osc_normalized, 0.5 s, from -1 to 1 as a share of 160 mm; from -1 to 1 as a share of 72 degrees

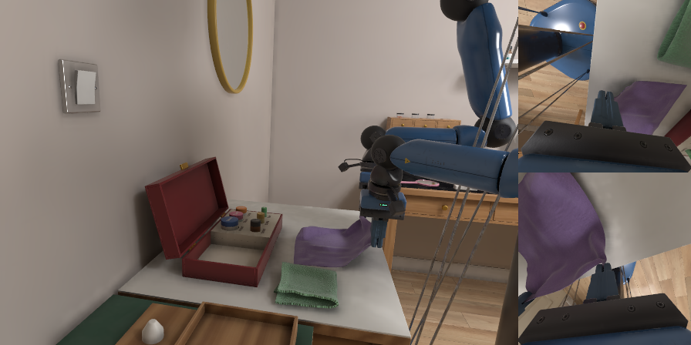R 270 -173 77, 0 15 -99, -25 -96 -15, 2. L 268 38 77, 0 -15 -99, 100 1 0, 2. Base. Camera 388 845 404, 21 -96 -21, -98 -22 3

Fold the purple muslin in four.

[-0.046, 0.001, -0.029, -0.010, 0.002, 0.000, 1.00, -0.049, -0.004, -0.030, 0.008, -0.001, -0.001, 1.00, 0.000, 0.000, 0.000]
